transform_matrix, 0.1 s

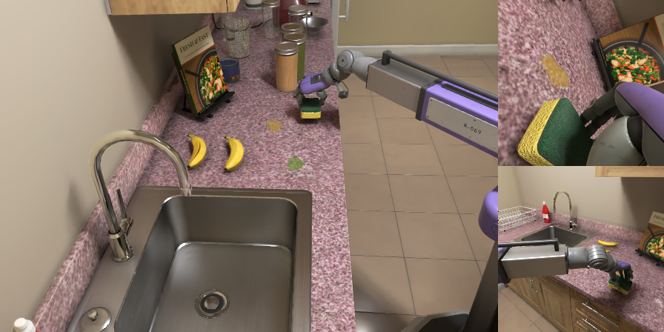R 43 -782 966, -24 -33 -91, 71 -70 7, 46, tips 15 14 123, 22 75 123, 4 75 123, -12 67 119, -28 69 108. Camera 1034 214 1740, -47 -65 -59, -78 62 -6
matrix: 0.663 0.709 -0.239 0.043 0.631 -0.702 -0.330 -0.782 -0.402 0.068 -0.913 0.966; gripper: 0.046; thumb: 0.015 0.014 0.123; index: 0.022 0.075 0.123; middle: 0.004 0.075 0.123; ring: -0.012 0.067 0.119; little: -0.028 0.069 0.108

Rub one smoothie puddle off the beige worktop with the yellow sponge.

matrix: 0.630 0.745 -0.220 0.075 0.666 -0.664 -0.341 -0.786 -0.400 0.068 -0.914 0.964; gripper: 0.031; thumb: 0.015 0.020 0.122; index: 0.021 0.072 0.123; middle: 0.004 0.073 0.122
